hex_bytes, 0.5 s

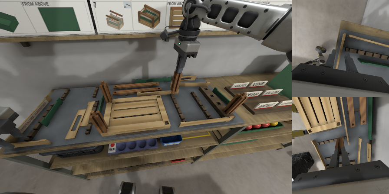R 150 217 399, 0 100 0, -13 0 99, 9. L -470 351 138, -19 98 -2, -11 0 99, 29. Base. Camera 426, 0 70 71, 100 0 0

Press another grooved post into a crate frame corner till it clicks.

B898588C0800800800FFF800800800800800800BC1800800800
